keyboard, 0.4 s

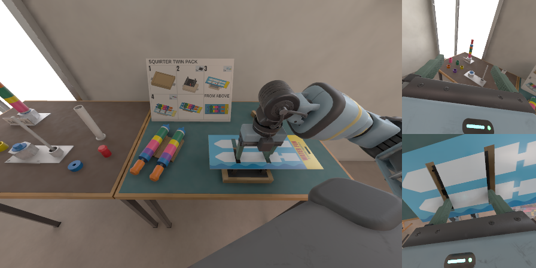R 173 370 267, 1 100 0, 100 -1 0, 84. L -557 71 -28, -58 7 81, 82 8 57, 110. Base. Head -22 45. Camera 465, 0 71 70, 100 0 0

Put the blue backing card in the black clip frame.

R> a5 f11 s7 x2
